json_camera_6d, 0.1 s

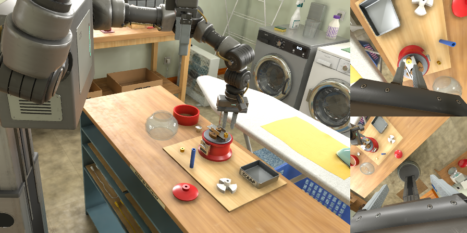R 15 -183 841, -8 87 49, 7 49 -87, 110. L 207 34 1333, -8 84 53, -100 -7 -3, 21. Base. Camera 828, 8 -87 -49
{"right": {"position": [0.015, -0.183, 0.841], "rotation": [0.994, 0.037, 0.105, 0.073, 0.492, -0.867], "gripper": 0.110}, "left": {"position": [0.207, 0.034, 1.333], "rotation": [-0.018, 0.532, -0.846, -0.997, -0.075, -0.026], "gripper": 0.021}, "base": [0.000, 0.000, 0.000]}

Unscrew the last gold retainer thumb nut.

{"right": {"position": [0.015, -0.183, 0.841], "rotation": [0.994, 0.037, 0.105, 0.073, 0.492, -0.867], "gripper": 0.110}, "left": {"position": [0.206, 0.034, 1.333], "rotation": [-0.017, 0.532, -0.846, -0.997, -0.074, -0.027], "gripper": 0.021}, "base": [0.000, 0.000, 0.000]}
